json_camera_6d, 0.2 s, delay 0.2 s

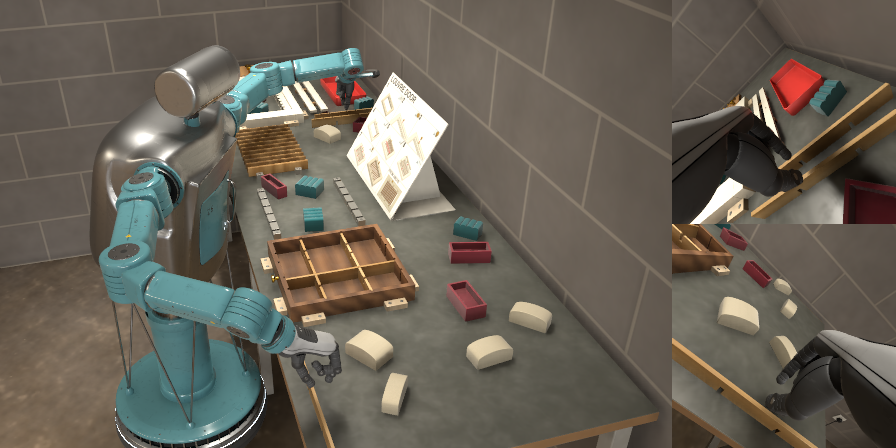R -30 282 1272, 9 84 53, 97 -20 15, 8, tips 15 30 125, 15 64 125, 7 44 74. L 31 -419 2430, -1 82 58, 31 55 -77, 8, tips 15 -30 125, 15 -64 126, 6 -44 74. Base. Camera 978, -2 -86 -52
{"right": {"position": [-0.030, 0.282, 1.272], "rotation": [-0.236, -0.501, 0.832, 0.967, -0.203, 0.152], "gripper": 0.008, "thumb": [0.015, 0.030, 0.125], "index": [0.015, 0.064, 0.125], "middle": [0.007, 0.044, 0.074]}, "left": {"position": [0.031, -0.419, 2.430], "rotation": [0.951, -0.169, 0.259, 0.309, 0.552, -0.775], "gripper": 0.008, "thumb": [0.015, -0.030, 0.125], "index": [0.015, -0.064, 0.126], "middle": [0.006, -0.044, 0.074]}, "base": [0.000, 0.000, 0.000]}

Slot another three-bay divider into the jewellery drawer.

{"right": {"position": [-0.031, 0.282, 1.272], "rotation": [-0.237, -0.502, 0.832, 0.967, -0.203, 0.152], "gripper": 0.008, "thumb": [0.015, 0.030, 0.125], "index": [0.015, 0.063, 0.125], "middle": [0.007, 0.044, 0.075]}, "left": {"position": [0.030, -0.420, 2.429], "rotation": [0.951, -0.171, 0.257, 0.309, 0.552, -0.775], "gripper": 0.009, "thumb": [0.015, -0.030, 0.125], "index": [0.015, -0.064, 0.126], "middle": [0.006, -0.044, 0.074]}, "base": [0.003, 0.011, -0.016]}
